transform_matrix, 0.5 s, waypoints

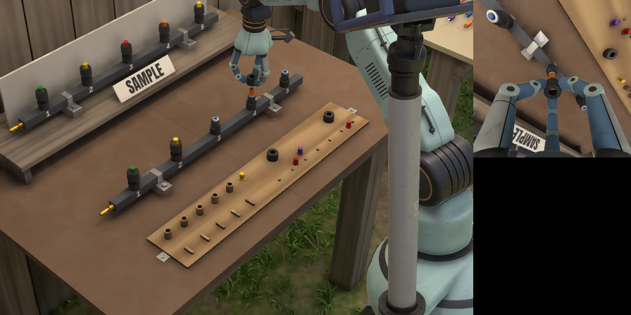R 566 -139 945, 0 1 -100, -32 95 1, 24, tips 0 -19 146, 17 10 146, -18 10 146. Base. Camera -495 1148 2109, 49 -57 -65, -75 -66 2
matrix: -0.948 -0.318 -0.001 0.566 -0.318 0.948 0.006 -0.139 -0.001 0.006 -1.000 0.945; gripper: 0.024; thumb: 0.000 -0.019 0.146; index: 0.017 0.010 0.146; middle: -0.018 0.010 0.146
base: 0.000 0.000 0.000

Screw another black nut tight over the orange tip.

matrix: -0.948 -0.318 -0.001 0.566 -0.318 0.948 0.006 -0.141 -0.001 0.006 -1.000 0.911; gripper: 0.008; thumb: 0.000 -0.005 0.139; index: 0.001 -0.001 0.137; middle: 0.001 0.001 0.136
